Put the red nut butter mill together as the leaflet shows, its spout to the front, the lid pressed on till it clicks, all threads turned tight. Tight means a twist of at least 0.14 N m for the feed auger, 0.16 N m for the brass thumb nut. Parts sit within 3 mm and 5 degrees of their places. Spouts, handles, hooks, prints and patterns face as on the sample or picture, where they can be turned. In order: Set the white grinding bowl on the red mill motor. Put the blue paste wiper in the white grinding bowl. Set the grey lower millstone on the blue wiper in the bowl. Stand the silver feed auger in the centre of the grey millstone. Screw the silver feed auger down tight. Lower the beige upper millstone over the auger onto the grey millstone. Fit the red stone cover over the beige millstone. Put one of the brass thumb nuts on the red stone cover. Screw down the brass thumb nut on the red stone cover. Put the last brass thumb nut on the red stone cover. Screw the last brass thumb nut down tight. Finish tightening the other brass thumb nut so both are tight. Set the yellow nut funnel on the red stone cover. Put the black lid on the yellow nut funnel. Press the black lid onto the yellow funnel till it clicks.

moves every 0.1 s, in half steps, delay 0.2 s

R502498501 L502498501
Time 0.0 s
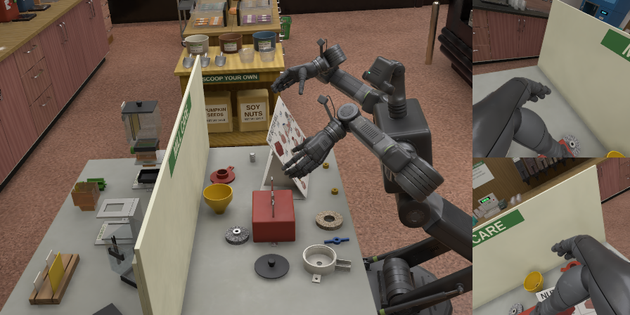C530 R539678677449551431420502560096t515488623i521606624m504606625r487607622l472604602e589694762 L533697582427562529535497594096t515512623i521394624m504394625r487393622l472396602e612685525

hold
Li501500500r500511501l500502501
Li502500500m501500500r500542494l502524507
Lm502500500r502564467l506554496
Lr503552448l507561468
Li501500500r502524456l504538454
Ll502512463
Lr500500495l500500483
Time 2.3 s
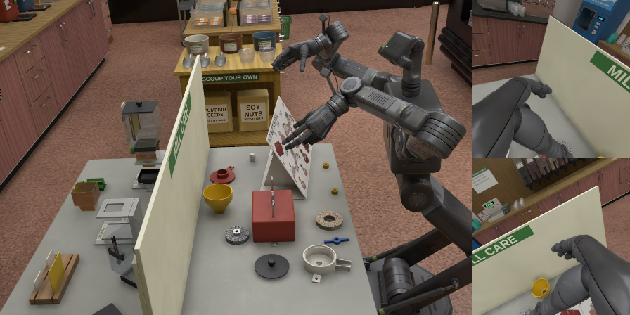C530 R541655677449551431420501560096t515488623i521606624m504606625r487607622l472604602e589680756 L534674581426561529535497594096t515512623i524395624m506394625r490460566l479461559e623653529

R499454502e501464491 L499454502e509440508
R499456502e501466491 L499454502e509440508
R498458503e500466493 L499456502e507442507
R498456503e498466492 L499456502498500499500e505442508
R499456502e497466491 L499454504e505442508
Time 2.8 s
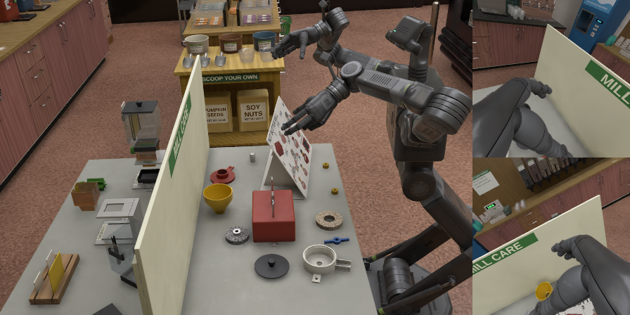C530 R540643677449551431420501560096t515488623i521606624m504606625r487607622l472604602e589671754 L533662582426561529535497594096t515512623i524395624m506394625r490460566l479461559e626637531

R499456502e495466490 L499454504e506444506
R498456503e495468490 L499456502e506446506
R499458504e493470488 L499458502e506446506
R501466503e493476488 L499464502e504448505
R502474501e492486487 L501472503e502458504
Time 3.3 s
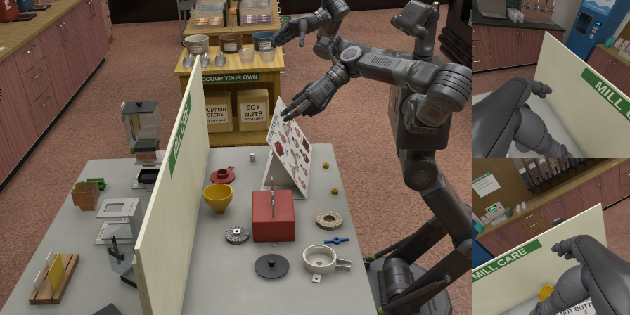C530 R540631677449551431420501560096t515488623i521606624m504606625r487607622l472604602e588661751 L533650582427561529535498594096t515512623i524395624m506394625r490460566l479461559e628619533

R499486502e490498486 Le504474505
R499496502501500498500e492506490
L502496501
R503496502500500500500
L503494502500500500500
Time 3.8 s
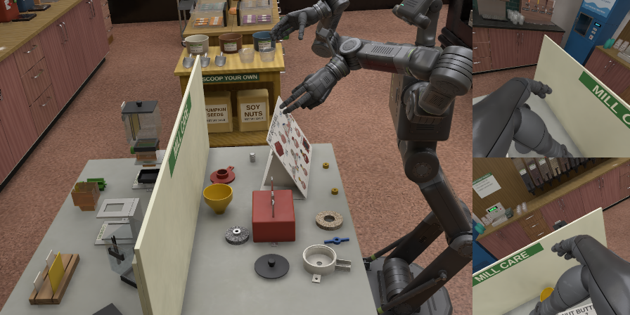C530 R539627677449551431420502560096t515488623i521606624m504606625r487607622l472604602e587660749 L532646582427561529535498594096t515512623i524395624m506394625r490460566l479461559e628613534

hold
B500500501
B503498509
B509495523
B516492540
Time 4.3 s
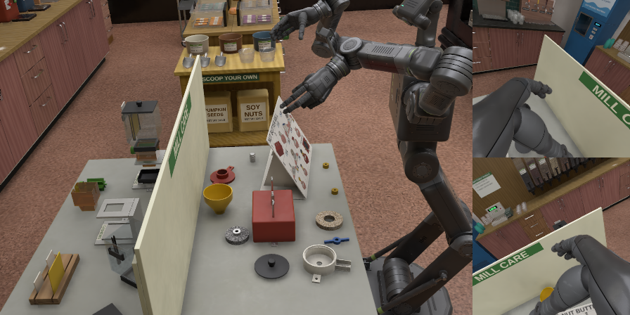C530 R539627677449551431420502560096t515488623i521606624m504606625r487607622l472604602e587660749 L533646582427562529535497594096t515512623i524395624m506394625r490460566l479461559e629614534

B521489553
B525487564
B528486571
B530486574
B529486574
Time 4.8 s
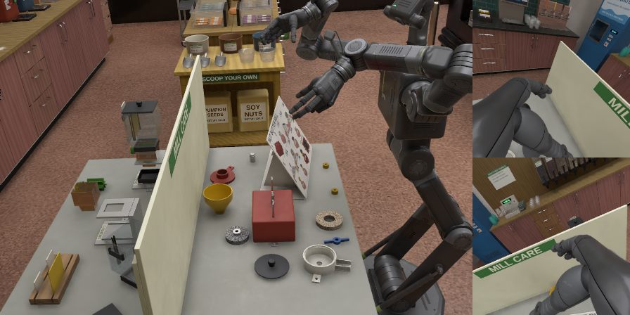C530 R529627666460551424412501548096t515488623i521606624m504606625r487607622l472604602e565660744 L537646570423561518520497598096t515512623i524395624m506394625r490460566l479461559e638613538

B527487569
B523488560
B519490548
B514493535
B507497518
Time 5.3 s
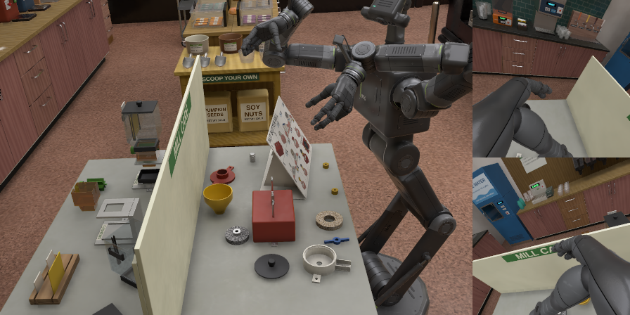C530 R515627644480551417403502524096t515488623i521606624m504606625r487607622l472604602e531660728 L546646553421562498495497600096t515512623i524395624m506394625r490460566l479461559e653614546

hold
hold
hold
R501498503
hold
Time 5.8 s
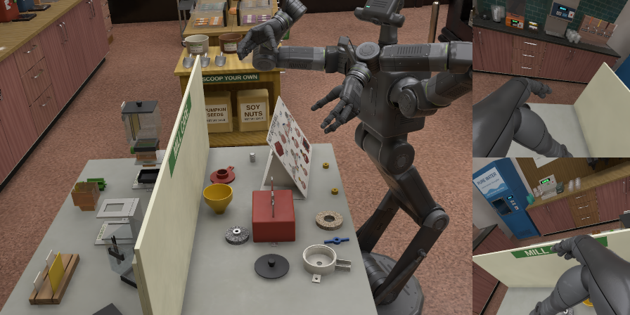C530 R513627637485551415402501518096t515488623i521606624m504606625r487607622l472604602e523660722 L550646549421561493489497599096t515512623i524395624m506394625r490460566l479461559e657614549

hold
hold
hold
hold
hold
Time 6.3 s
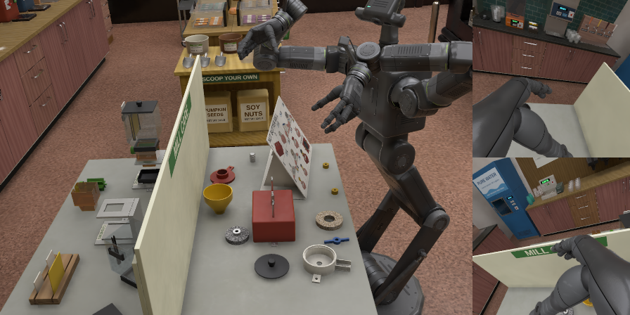C530 R513627637485551415402502518096t515488623i521606624m504606625r487607622l472604602e523660723 L550646549422562493489497599096t515512623i524395624m506394625r490460566l479461559e657614549

L501502503503500499500
L498512506508502498500
L497526508516504498500e501510491
L496540509525504497500e502512489
L496550514534506496500e503518485
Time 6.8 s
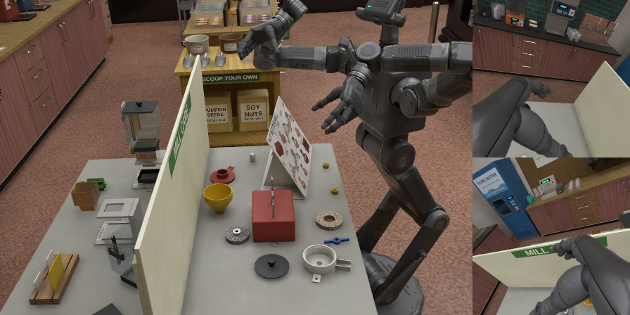C530 R513627637485551415402502518096t515488623i521606624m504606625r487607622l472604602e523660723 L550647549422562495489495599096t515512623i524395624m506394625r490460566l479461559e657614549

L495560523543506497500e500526481
L495566530552506498500e503532478
L494570539560506499500e503538473
L494568546569506500500e504542472
L492564552577502502500e502548471
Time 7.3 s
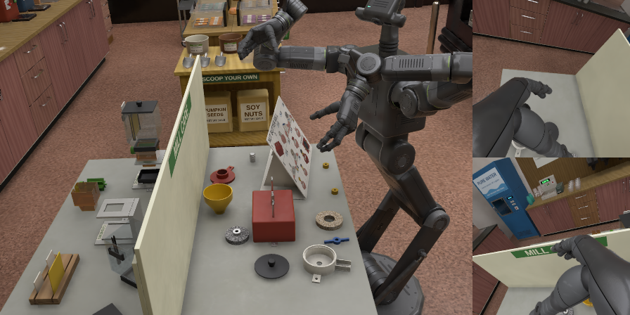C530 R513627637485551415402502518096t515488623i521606624m504606625r487607622l472604602e523660723 L549661554424562518493464593096t515512623i524395624m506394625r490460566l479461559e657619545

L489556557582498506500e504554469
L485546557590492508500e502560468
L481532552596486510500e502562471
L475522539599478512500e502570471
L471518522602470512500e504580472
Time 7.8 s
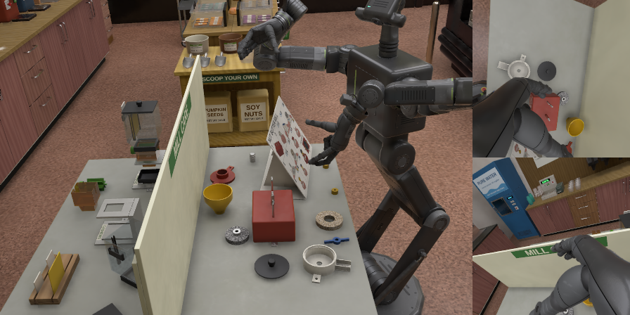C530 R513627637485551415402502518096t515488623i521606624m504606625r487607622l472604602e523660723 L546676568421533553496413549096t515512623i524395624m506394625r490460566l479461559e658632537

L468518498603462510500e502584475
L464526474602452504500e501584479
L464542453601442499500e501582484
L470568435601434492500e500588488
L479594422594430484500
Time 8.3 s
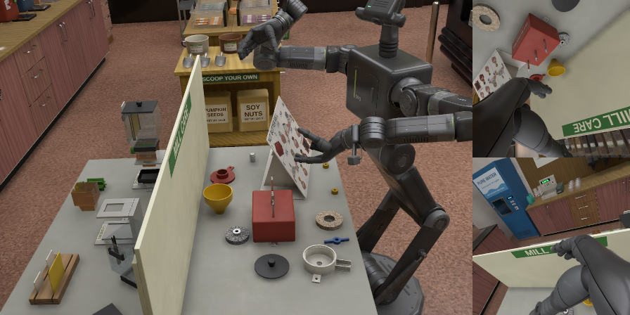C530 R513627637485551415402502518096t515488623i521606624m504606625r487607622l472604602e523660723 L537680570407482532505408462096t515512623i524395624m506394625r490460566l479461559e658651531

L490620420589426477500
L505646422585424469500
L517656433577424462500e494584506
L527660444573424454500e487584508
L532654461568428451500
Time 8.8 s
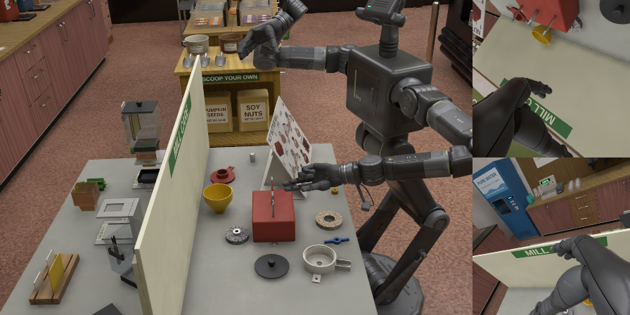C530 R513627637485551415402502518096t515488623i521606624m504606625r487607622l472604602e523660723 L533707548409500459538460417096t515512623i524395624m506394625r490460566l479461559e657673529

L528632475561434454500
L522608488557438456500
L512578500553446458500
L500550514548454459500e440542508
L493528526543462463500e434532507
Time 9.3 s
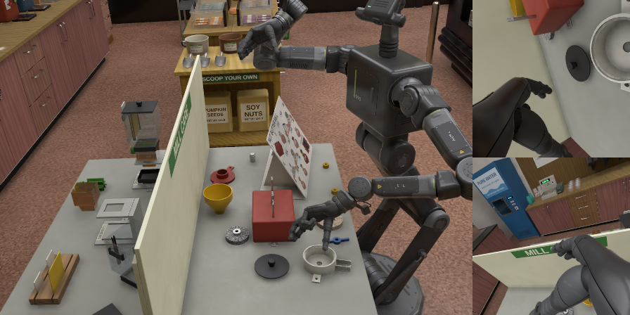C530 R513627637485551416402502518096t515488623i521606624m504606625r487607622l472604602e523660723 L542748537464567435577482439096t515512623i524395624m506394625r490460566l479461559e649696533

L489512536539470466500e434524507
L488500545537478469500e438518507
L488488547533486471500e441510507
L492484549529490474500e445506507
L493478548525494476500e448502507
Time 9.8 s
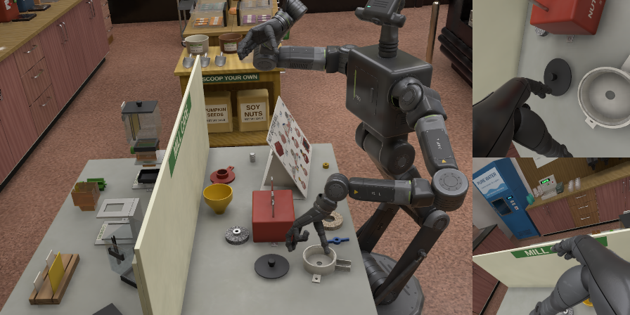C530 R513627637485551416402502518096t515488623i521606624m504606625r487607622l472604602e523660723 L541755544501590457586477454096t515512623i524395624m506394625r490460566l479461559e635701534

L495476544523496479500e455500507
L497476538519498481500e461498505
L498480532514500485500
L498482525509500489500
L499486516506500494500
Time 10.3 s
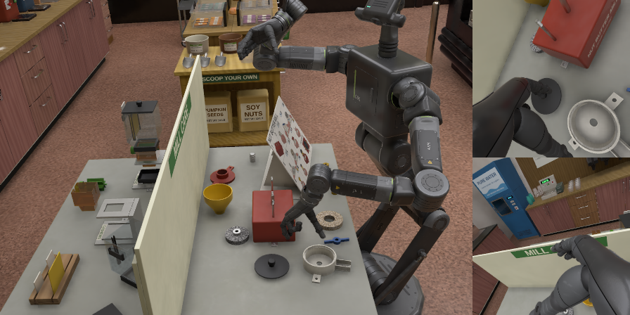C530 R513627637485551416402502518096t515488623i521606624m504606625r487607622l472604602e523660722 L540751556522595478582470452096t515512623i524395624m506394625r490460566l479461559e623702536

L502492508502500497500
hold
hold
hold
hold
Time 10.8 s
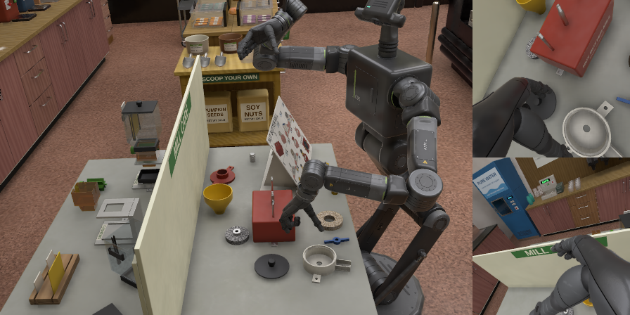C530 R513627637485551415402502518096t515488623i521606624m504606625r487607622l472604602e523660722 L540748559528594483580467451096t515512623i524395624m506394625r490460566l479461559e620702537

L501496503
hold
L501494506
hold
L501496503
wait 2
L502516501t500495501i500509501m500506500
L502536501t500489501i500514501m500511500
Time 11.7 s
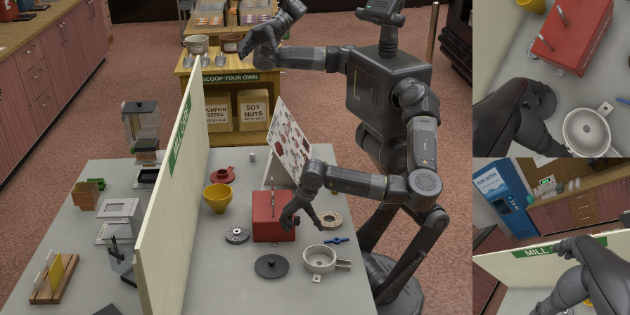C530 R513627637485551415402502518096t515488623i521606624m504606625r487607622l472604602e523660722 L540748560528594483581467451096t515512623i524395624m506394625r490460566l479461559e620702537

L503564502t500489501i500514500m500512500
L502578504t500487500i500511500m500512500
L502568504502502501500t500488500i500512500m500512500
L502542501t500487500i500513500m500512500
L502518501t500487500i500512500m500512500
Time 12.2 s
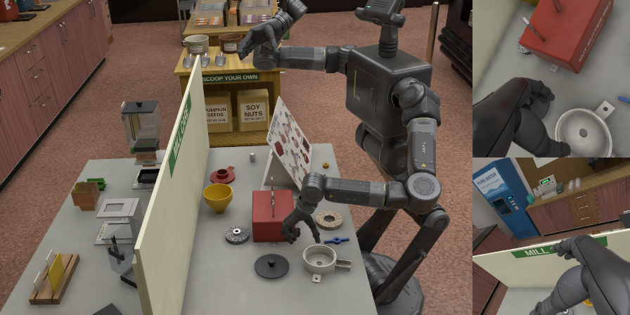C530 R513627637485551416402502518096t515488623i521606624m504606625r487607622l472604602e523660722 L540762560528594483580467450072t515498624i524412625m506409625r490460566l479461559e620706538

Lt500489500i500507500m500512500
Lt500490500i500505500m500510500
Lt500498500i500504500m500505500
Lt500498500m501503500
Li500501500
